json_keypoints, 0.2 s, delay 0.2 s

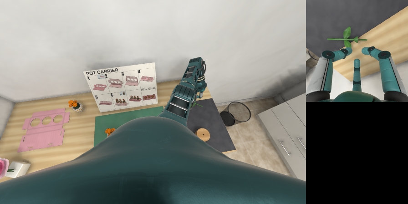R 513 -283 71, 0 0 -100, 81 59 0, 30, tips 0 -23 153, 20 12 153, -20 12 152. Base. Camera 93 0 778, 45 0 -89, -1 -100 0
{"arm": {"points": [512.7, -282.8, 191.1, 492.4, -297.6, 71.1, 532.9, -268.0, 71.1], "thumb": [0.0, -23.4, 152.6], "index": [20.1, 11.6, 152.7], "middle": [-20.4, 11.8, 152.4]}, "base": [0.0, 0.0, 0.000]}

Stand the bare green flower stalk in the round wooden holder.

{"arm": {"points": [497.3, -276.0, 178.7, 477.2, -290.8, 58.7, 517.3, -260.9, 58.7], "thumb": [0.0, -23.1, 152.9], "index": [19.4, 11.3, 151.9], "middle": [-20.5, 11.8, 152.4]}, "base": [-0.2, 0.0, 0.000]}
